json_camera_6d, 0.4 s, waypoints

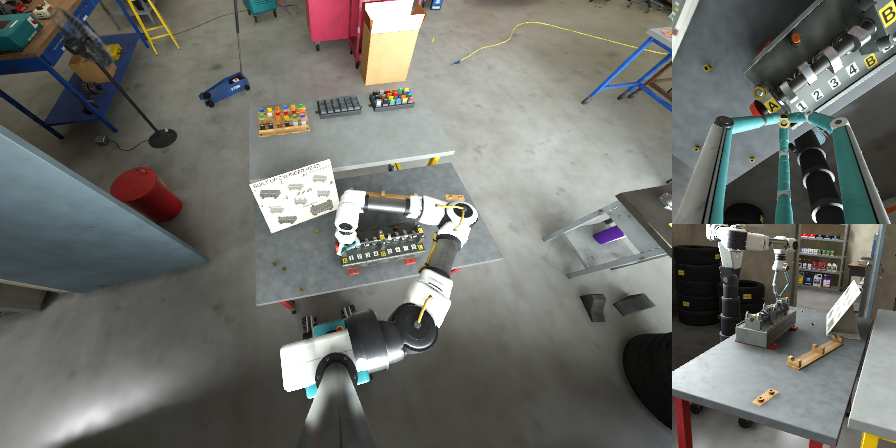R 38 111 1018, 0 46 89, 53 75 -39, 12, tips 0 -12 199, 10 6 199, -11 6 199. Base. Camera 1139, 0 -46 -89
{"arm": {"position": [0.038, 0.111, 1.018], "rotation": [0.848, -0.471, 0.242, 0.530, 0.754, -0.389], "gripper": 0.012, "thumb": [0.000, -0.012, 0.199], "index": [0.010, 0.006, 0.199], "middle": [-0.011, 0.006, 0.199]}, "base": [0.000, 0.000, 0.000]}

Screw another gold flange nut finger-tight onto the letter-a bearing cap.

{"arm": {"position": [0.037, 0.111, 1.018], "rotation": [0.859, 0.454, -0.234, -0.511, 0.764, -0.393], "gripper": 0.000, "thumb": [0.000, -0.001, 0.196], "index": [-0.007, -0.003, 0.192], "middle": [0.007, -0.006, 0.192]}, "base": [0.000, -0.001, 0.000]}
